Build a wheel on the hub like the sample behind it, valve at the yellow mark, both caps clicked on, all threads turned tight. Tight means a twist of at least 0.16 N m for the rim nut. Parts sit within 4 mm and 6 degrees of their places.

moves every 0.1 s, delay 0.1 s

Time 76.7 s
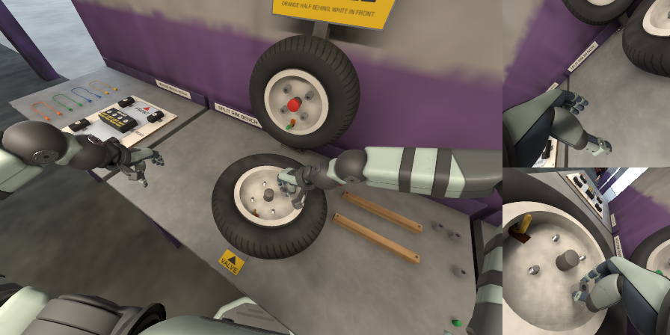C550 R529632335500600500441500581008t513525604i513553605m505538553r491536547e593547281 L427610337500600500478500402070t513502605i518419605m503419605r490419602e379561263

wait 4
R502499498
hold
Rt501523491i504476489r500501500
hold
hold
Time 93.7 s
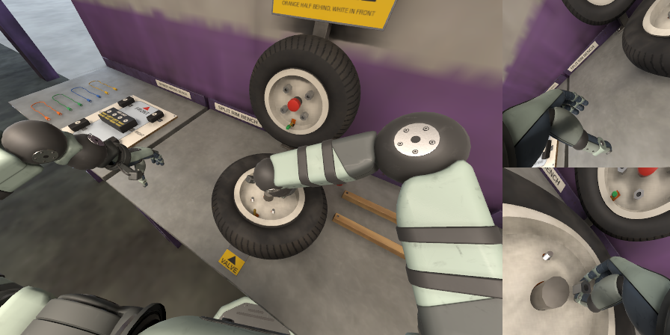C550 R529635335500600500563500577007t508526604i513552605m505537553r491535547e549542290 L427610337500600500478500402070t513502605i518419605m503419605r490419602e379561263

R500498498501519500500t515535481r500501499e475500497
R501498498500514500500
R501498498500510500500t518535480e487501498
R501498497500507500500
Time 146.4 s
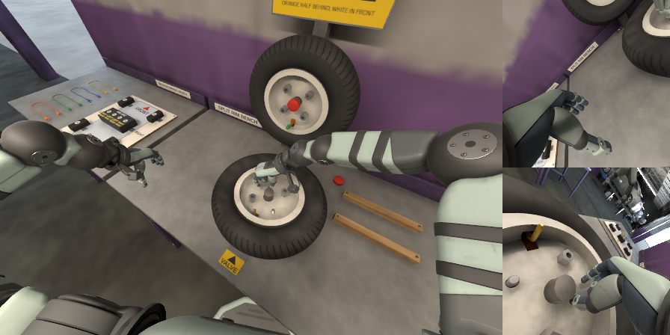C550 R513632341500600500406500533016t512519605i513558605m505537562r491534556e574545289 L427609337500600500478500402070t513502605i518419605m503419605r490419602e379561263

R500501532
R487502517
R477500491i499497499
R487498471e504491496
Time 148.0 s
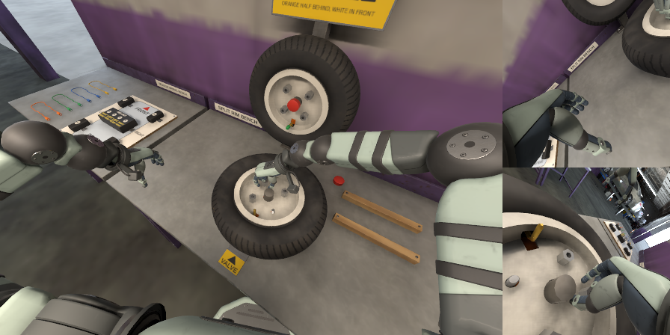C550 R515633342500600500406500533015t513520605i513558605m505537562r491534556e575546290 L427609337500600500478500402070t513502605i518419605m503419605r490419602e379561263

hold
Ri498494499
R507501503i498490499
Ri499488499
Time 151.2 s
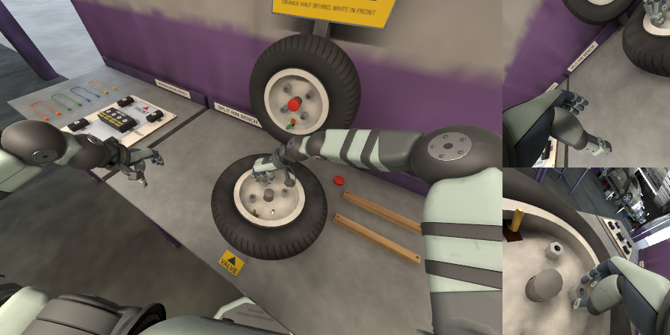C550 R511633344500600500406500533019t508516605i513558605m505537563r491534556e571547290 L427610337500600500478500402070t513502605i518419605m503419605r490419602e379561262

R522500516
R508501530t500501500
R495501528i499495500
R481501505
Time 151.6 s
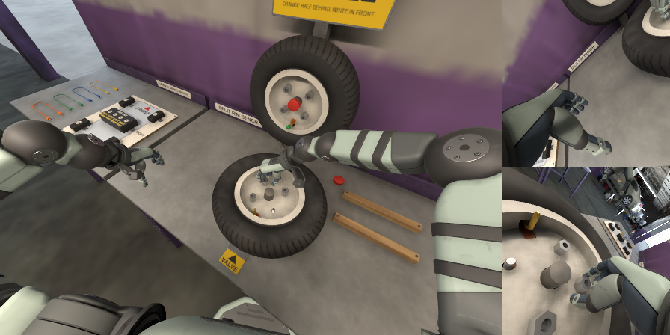C550 R517633348500600500406500533017t513520605i513564606m505537563r491534556e574548291 L427610338500600500478500402070t513502605i518419605m503419605r490419602e380561264

R480499482t500499500i500498500
R494498467
R508498471t504503500
R521498493t504505500
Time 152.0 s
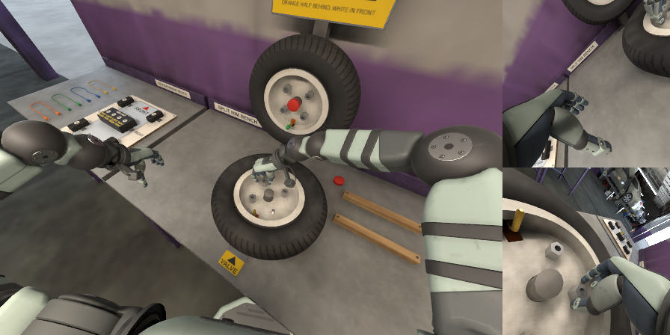C550 R511633342500600500406500533018t511517605i513558606m505537563r491534556e573545289 L427610337500600500478500402070t513502605i518419605m503419605r490419602e379561262

R521500513t501502500
R505501522
R496501518i499495499
R494500503i499492499
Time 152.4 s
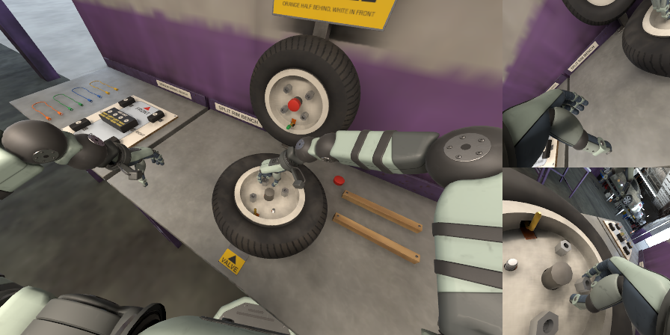C550 R516633346500600500405500533018t513520605i513564606m505537563r491534556e574547291 L427610338500600500478500402070t513502605i518419605m503419605r490419602e380561263

R495499492i500498500
R498498491
Ri500501500
hold
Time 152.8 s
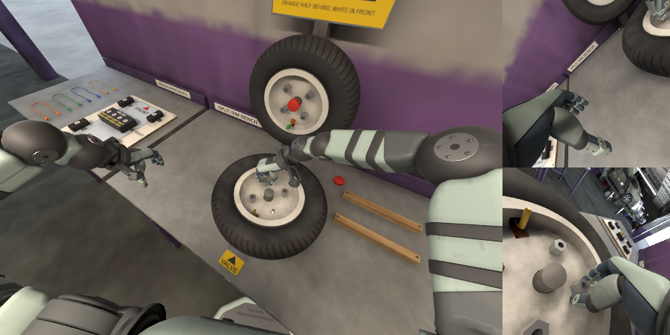C550 R514633346500600500406500533015t513520605i513559606m505537563r491534556e572547291 L427610337500600500478500402070t513502605i518419605m503419605r490419602e379561263

hold
hold
hold
hold
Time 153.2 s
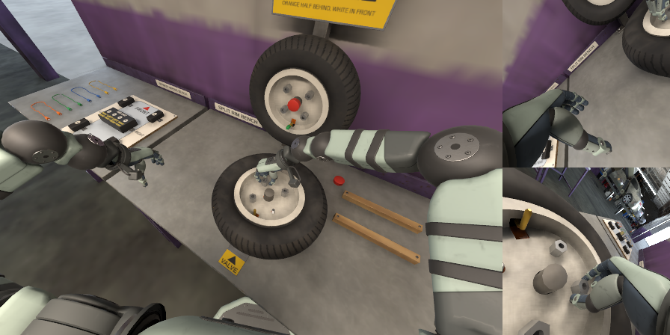C550 R514633346500600500406500533015t513520605i513559605m505537563r491534556e572547290 L427610337500600500478500402070t513502605i518419605m503419605r490419602e379561262

hold
R501499499500512500500e504500499
R501499499500522500500
R501499498501518500500
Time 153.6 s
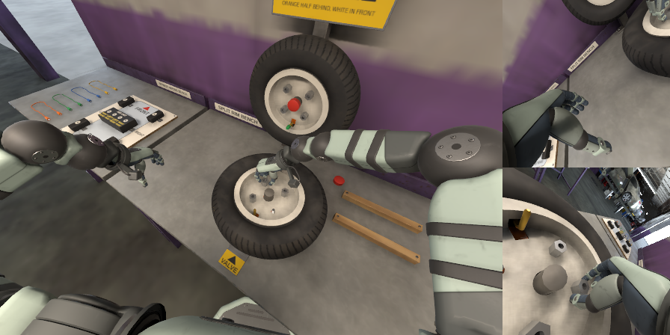C550 R514633346500600499410500543015t513520605i513559605m505537563r491534556e574546290 L427610337500600500478500402070t513502605i518419605m503419605r490419602e379561263

hold
hold
hold
R500501500t500503500i500498500
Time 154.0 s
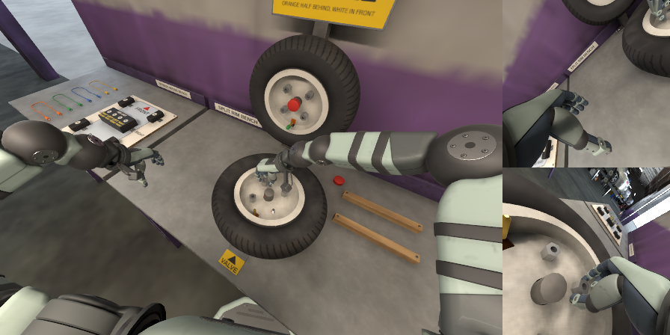C550 R514633346500600500415500553015t513520605i513559605m505537563r491534556e574546289 L427610337500600500478500402070t513502605i518419605m503419605r490419602e379561263

R499501500500501500500t500506500i500494500
Ri500491500
R500499499500503500500t499501500i500494500
R501499499500512500500t500508498i501493498
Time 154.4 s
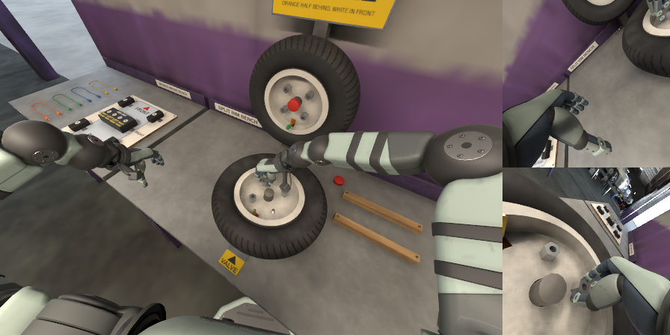C550 R513634346500600500416500554011t513522605i512554606m505537563r491534556e573546290 L427610337500600500478500402070t513502605i518419605m503419605r490419602e379561263

R501500499500521500500t502523492i504481492m500500498r500500498
R501500498501526500500t503530488i505475488m500500497
R501499498501528500500t503521493i502482493r500500497
R500499498501527500500t505522492i502481492m500500497
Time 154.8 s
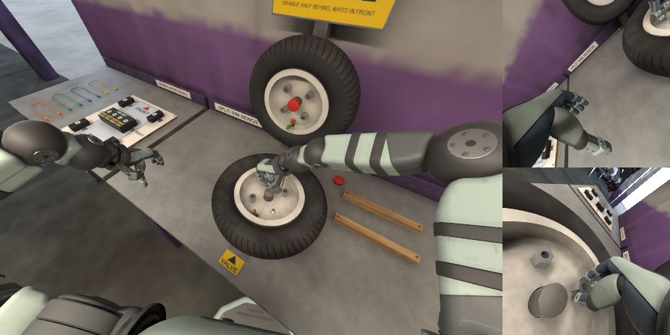C550 R513634346500600500436500577008t510525604i514552605m505537561r491534554e571543289 L427610337500600500478500402070t513502605i518419605m503419605r490419602e379561263

R501498499501525500500t507518494i503484494m500500497r500500498
R501498499500522501500i503485494r500500498
R501498499500520501500t507520493i502483493m500500497r500500498e486501503
R500498499500519500500t507524491i502479491r500500498
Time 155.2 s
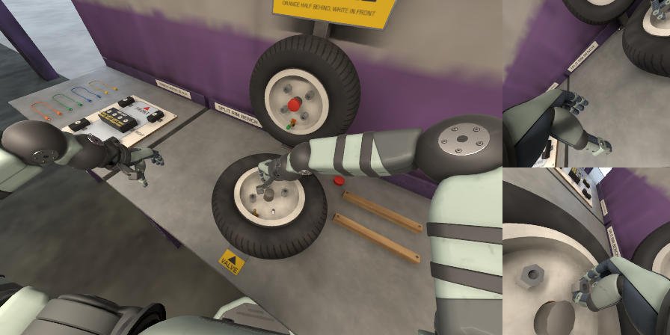C550 R513634346500600500466500594008t511524604i514553605m506537557r491534551e565542290 L427610337500600500478500402070t513502605i518419605m503419605r490419602e379561263

R500498499501519500500t507522492i502480492m500500497r500500498
R500498499501519500500t507520493i502482493r500501498
R500498499501519500500t507524491i502479491m500500498r500501498
R500498498500520500500t508527488i504476489m500501498r500501498
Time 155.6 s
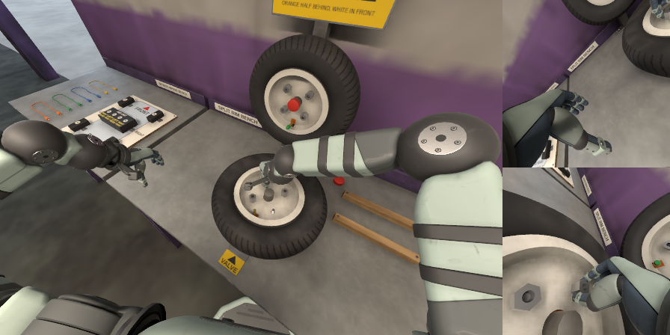C550 R513634346500600500489500599008t511524604i514553605m506537554r491534549e560542290 L427610337500600500478500402070t513502605i518419605m503419605r490419602e379561263

R499498498500520500500t508530486i502472486
R498498499500519500500t509533484i501469483r500501499
R500498499500519500500t511535482i505467481
R500498498500520500500t513536481
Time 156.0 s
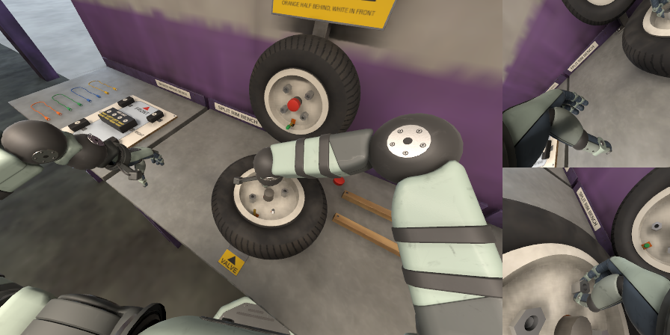C550 R513634346500600500520500598007t508525604i514552605m506538553r491536547e549544291 L427610337500600500478500402070t513502605i518419605m503419605r490419602e380561262

R501498498500519500500t515536481
R501498498501514500500
R501497497501509500500
R501498497500507500500t517536480i506469482
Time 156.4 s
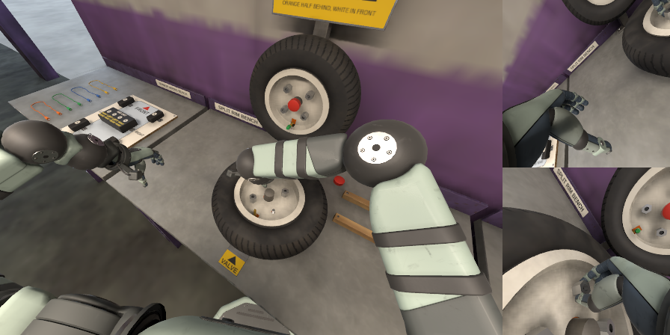C550 R513634346500600500542500591007t506526604i514552605m506538553r491536547e543546291 L427610337500600500478500402070t513502605i518419605m503419605r490419602e380561262

R501498498500507500500
R501497498500507500500
R501498498500507500500t518536480
hold
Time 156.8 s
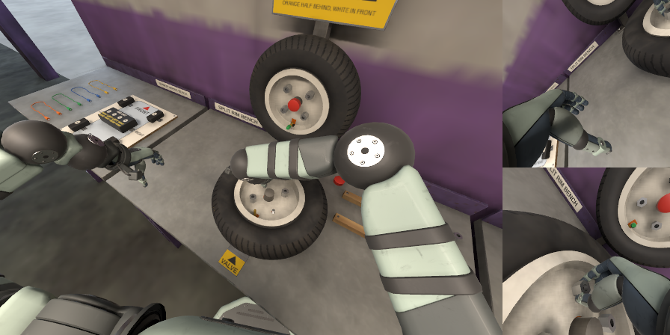C550 R513634346500600500550500586006t506526604i514552605m506538553r491536547e540547291 L427610337500600500478500402070t513502605i518419605m503419605r490419602e380561262

R501499498500498500500t519536480
hold
Rt520536479
hold
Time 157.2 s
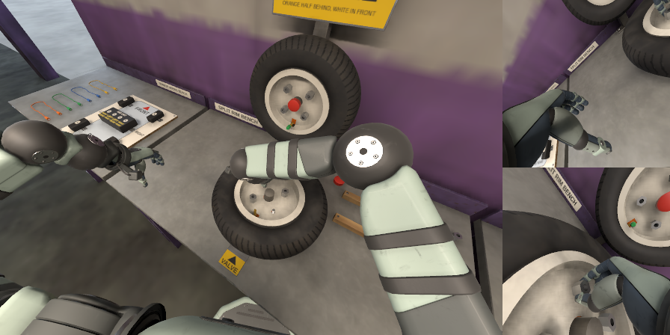C550 R513634346500600500549500587007t507526604i514552605m506538553r491536547e541547291 L427610337500600500478500402070t513502605i518419605m503419605r490419602e380561262

hold
R500498498t513524491i503480492
R500497498t502504499i500496499
R499497499t498500500i498500500
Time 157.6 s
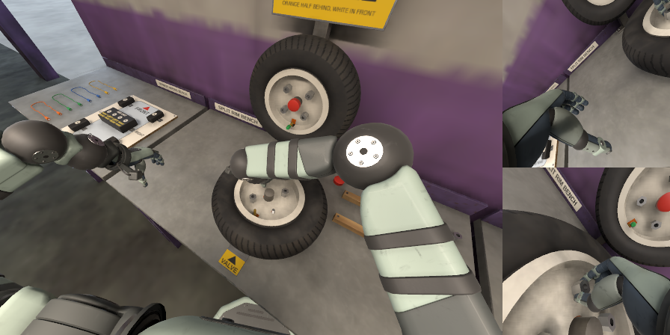C550 R514634346500600500550500587007t510526604i521552605m506538553r491536547e541547291 L427610337500600500478500402070t513502605i518419605m503419605r490419602e379561263

R498495500t497499500i493501500
R500484499i498500499
R503472498t500499499i499500499
R510463496500502500500t501496499i499503499
